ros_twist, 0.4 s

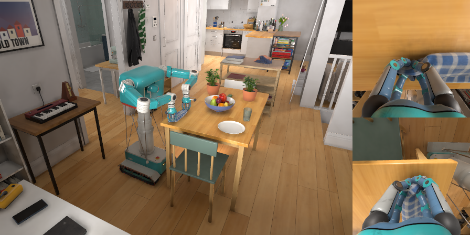R 410 -134 29, 4 0 -100, -72 69 -3, 6, tips 0 -5 125, 10 0 124, 0 14 125, -13 0 125. L 411 128 28, 4 -1 -100, 73 -69 3, 4, tips 0 7 125, 11 0 125, 0 -10 124, -15 0 123. Base. Camera 1305 -1603 931, -45 77 -45, 87 50 -1

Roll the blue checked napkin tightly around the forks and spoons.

right_twist: {linear: {x: 0.040, y: 0.001, z: 0.119}, angular: {x: 0.01, y: -0.39, z: 0.00}}
right_gripper: {position: 0.000}
right_thumb: {thumb_x: 0.000, thumb_y: -0.005, thumb_z: -0.003}
right_index: {index_x: -0.015, index_y: 0.000, index_z: 0.007}
right_middle: {middle_x: 0.000, middle_y: 0.005, middle_z: 0.000}
right_ring: {ring_x: 0.001, ring_y: 0.000, ring_z: -0.001}
left_twist: {linear: {x: 0.037, y: 0.028, z: 0.119}, angular: {x: 0.01, y: -0.39, z: 0.00}}
left_gripper: {position: 0.000}
left_thumb: {thumb_x: 0.000, thumb_y: 0.006, thumb_z: 0.000}
left_index: {index_x: 0.002, index_y: 0.000, index_z: 0.001}
left_middle: {middle_x: 0.000, middle_y: 0.013, middle_z: 0.006}
left_ring: {ring_x: 0.014, ring_y: 0.000, ring_z: 0.000}
cmd_vel: {linear: {x: 0.000, y: 0.000}, angular: {z: 0.000}}
